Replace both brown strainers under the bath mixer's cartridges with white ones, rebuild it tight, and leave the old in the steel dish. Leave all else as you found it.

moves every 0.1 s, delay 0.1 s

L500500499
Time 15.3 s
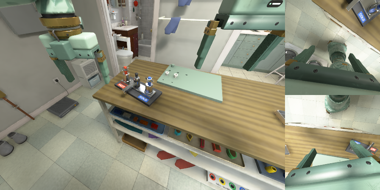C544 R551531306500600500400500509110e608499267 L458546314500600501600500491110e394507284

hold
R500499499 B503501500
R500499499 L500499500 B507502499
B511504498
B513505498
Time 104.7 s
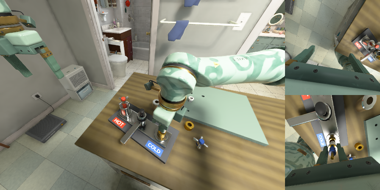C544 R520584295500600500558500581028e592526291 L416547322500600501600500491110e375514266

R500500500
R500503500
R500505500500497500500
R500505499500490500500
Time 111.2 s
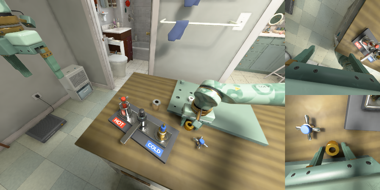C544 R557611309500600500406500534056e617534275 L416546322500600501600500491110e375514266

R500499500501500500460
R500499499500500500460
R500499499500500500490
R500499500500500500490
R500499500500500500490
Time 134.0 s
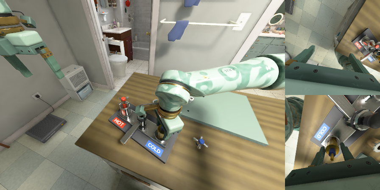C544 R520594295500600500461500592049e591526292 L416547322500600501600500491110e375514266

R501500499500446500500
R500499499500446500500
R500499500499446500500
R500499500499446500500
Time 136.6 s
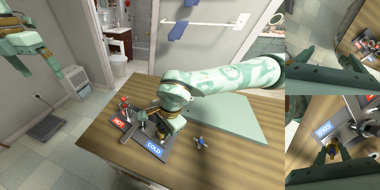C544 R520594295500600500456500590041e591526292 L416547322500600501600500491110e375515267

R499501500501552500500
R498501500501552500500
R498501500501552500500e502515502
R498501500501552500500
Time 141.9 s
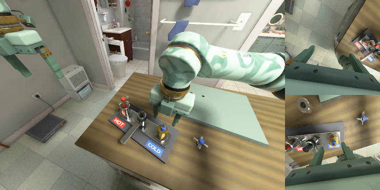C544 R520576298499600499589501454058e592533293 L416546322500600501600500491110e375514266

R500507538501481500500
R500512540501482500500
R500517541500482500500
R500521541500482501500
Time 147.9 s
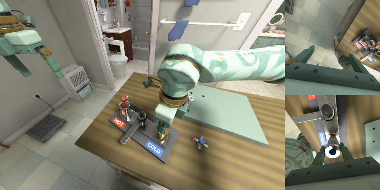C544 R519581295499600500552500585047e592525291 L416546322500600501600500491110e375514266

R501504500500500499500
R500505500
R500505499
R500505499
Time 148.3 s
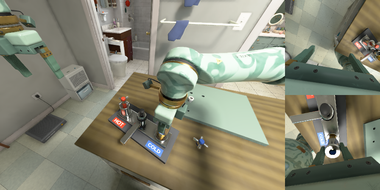C544 R520582295500600500552500585047e592526291 L416546322500600501600500491110e375514266

R500505499
R500505500
R500505500
R500505499
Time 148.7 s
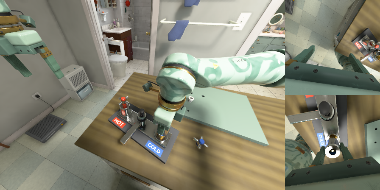C544 R519585295500600500552500585047e592527292 L416546322500600501600500491110e375514266

R500504499
R500504499
R500505500
R500505500
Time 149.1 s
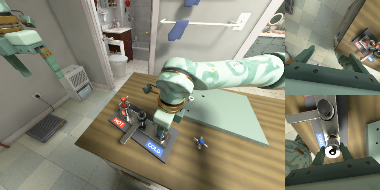C544 R519587295500600500552500585047e592529292 L416546322500600501600500491110e375514266

R500505500
R500505499
R500505499
R501504499
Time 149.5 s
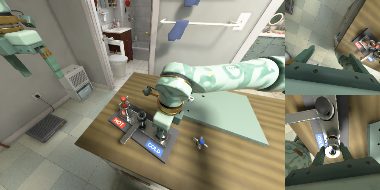C544 R519590295500600500552500585047e592530292 L416546322500600501600500491110e375514266

R501504499
R500505500
R500505500
R500505500
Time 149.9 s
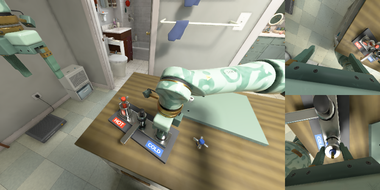C544 R520592295500600500552500585047e592532292 L416546322500600501600500491110e375514266

R500503500
R500501499
hold
hold
R500499500
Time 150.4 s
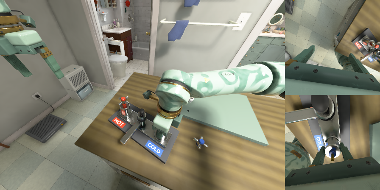C544 R520593295500600500552500585047e592532293 L416546322500600501600500491110e375514266

hold
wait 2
R500500500500500500517
hold
hold
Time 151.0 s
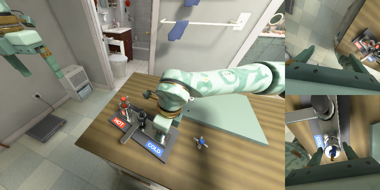C544 R520594295500600500552500585064e592532293 L416546322500600501600500491110e375514266

hold
R500496499
R500490499
R500483499
R500477499
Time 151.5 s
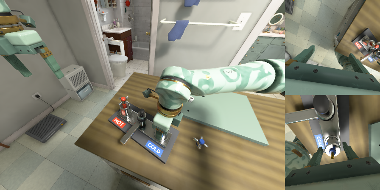C544 R519591295500600500552500585064e592531292 L416546322500600501600500491110e375514266

R500473499
R500473499
R502476499500499500500
R505481499500496500500
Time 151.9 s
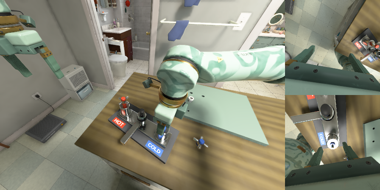C544 R520580295500600500552500585064e592525291 L416546322500600501600500491110e375514266

R512488498500493500486
R521494497500488500500
R530500495500485500500
R535506494500484500500
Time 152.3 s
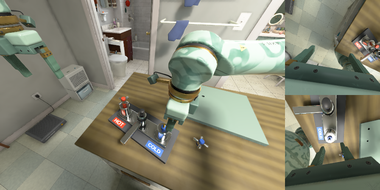C544 R526576294500600501540499592050e597521288 L416546322500600501600500491110e375514266

R538512494499484500500
R539519494499484500500
R539524494500484500500
R538528494500484500500
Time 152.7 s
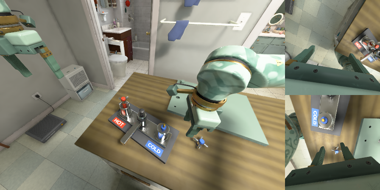C544 R542582292500600500517500598050e612524278 L416546322500600501600500491110e375514266

R537529494500484500500
R534529495500484500500
R528527496500485500500
R519523497500488499500
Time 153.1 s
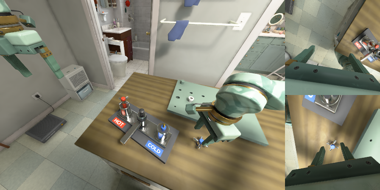C544 R558595290499600501494499600050e624531265 L416546322500600501600500491110e375514266

R511516498500493499500
R505508499
hold
R500500500500500500500
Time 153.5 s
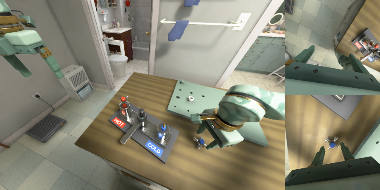C544 R562601289500600500485500599050e628535261 L416546322500600501600500491110e375514266

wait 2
R499503499
R499508499
R500519499
R500527500
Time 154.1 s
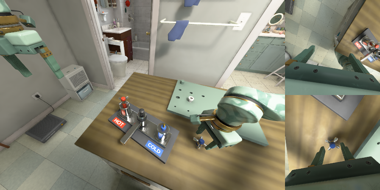C544 R562602289500600500485500599050e628536261 L416546322500600501600500491110e375514266

R500522500
R500510500
hold
hold
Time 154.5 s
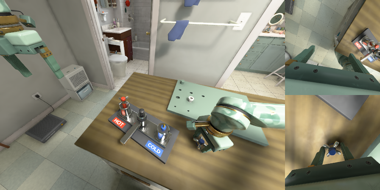C544 R562611289500600500485500599050e627540262 L416546322500600501600500491110e375514266

R500499499500500500460
R500500499500500500460
R500500499500500500460
R500500499500500500490
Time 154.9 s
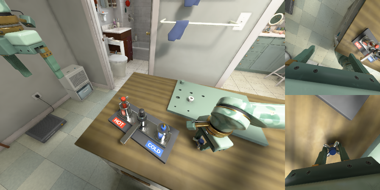C544 R562611289500600500485500599034e627540262 L416546322500600501600500491110e375514266

R500500499500500500490
R500500499500500500490
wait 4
R500491500
R500481500
R496472500
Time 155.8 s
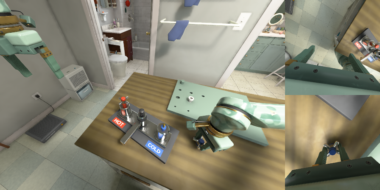C544 R562610289500600500485500599034e627539262 L416546322500600501600500491110e375514266

R491467500
R482464502
R473462504
R466462505e473476528
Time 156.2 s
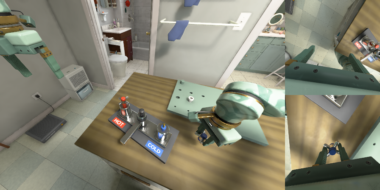C544 R558596290500600501485499599034e625533264 L416546322500600501600500491110e375514266

R463463505e470476528
R462468504500500500500e468479527
R462473504e467481525
R461481505
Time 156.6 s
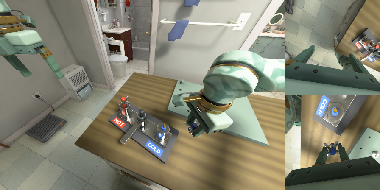C544 R542581292500600500485500599034e613523276 L416546322500600501600500491110e375514266

R462488506
R465495505
R470499503
R478502502
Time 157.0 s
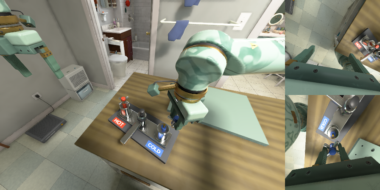C544 R526575294500600500484500599034e599518286 L416546322500600501600500491110e375514266

R486503502
R494502501501500500500
hold
hold
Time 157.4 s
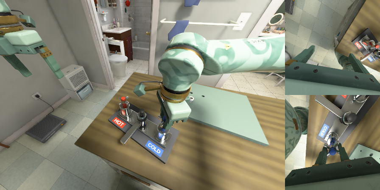C544 R519577295500600500484500599034e592519289 L416546322500600501600500491110e375514266

R501500499
R501502500
R501504500499500500500
R501504500
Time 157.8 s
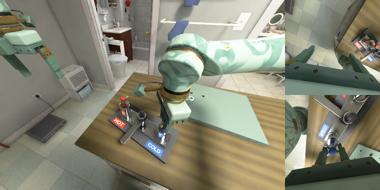C544 R520577295500600501484499599034e592519289 L416546322500600501600500491110e375514266

R501505499
R501505499
R500504499
R500504500
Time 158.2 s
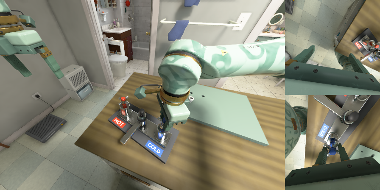C544 R520579295500600500484500599034e592521290 L416546322500600501600500491110e375514266

R500505500
R500505500
R500505500
R500505500
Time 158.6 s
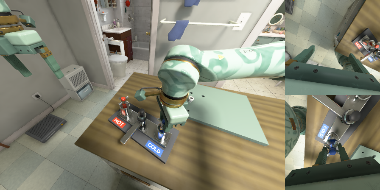C544 R520582295500600500485500599034e592522290 L416546322500600501600500491110e375514266

R500504500
R500503500
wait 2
R501504500
R501506500
R501508500
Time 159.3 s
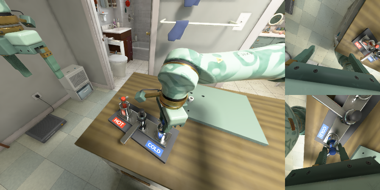C543 R520583295499600500484500599034e592523290 L416546322500600501600500491110e375514267

R501510500
R501511500
R500513500
R500515500
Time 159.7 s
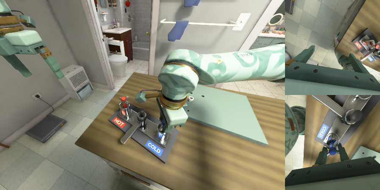C543 R520583295499600500485499599034e593523291 L416546322500600501600500491110e375514267

R500517500
R500500501500500500500
hold
hold
hold
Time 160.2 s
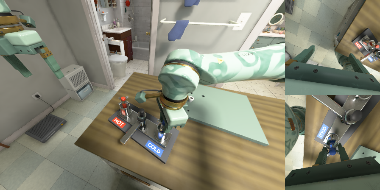C544 R520583295499600500484499599034e593522290 L416546322500600501600500491110e375514266

L500500500
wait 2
R500499500499500499500
R500498500
hold
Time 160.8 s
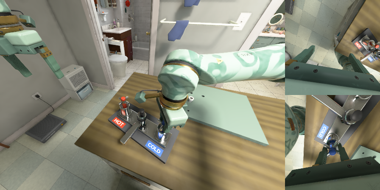C544 R520583295500600500484500599034e592523290 L416546322500600501600500491110e375514266

hold
hold
R500499500500500500500
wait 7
R500500500500500500516
hold
hold
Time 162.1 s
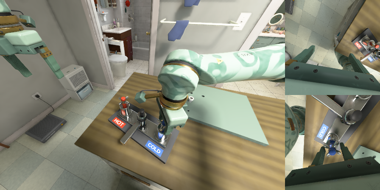C544 R520583295500600501484499599050e592523290 L416546322500600501600500491110e375514266

hold
R500498499
R500492499
R500484499
R500480500
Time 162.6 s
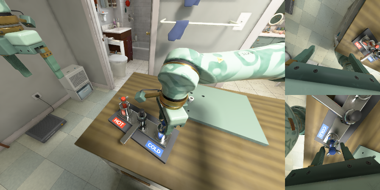C544 R520582295500600500484500599050e592522290 L416546322500600501600500491110e375514266

R499478500
R496482503
R490486507
R479491515
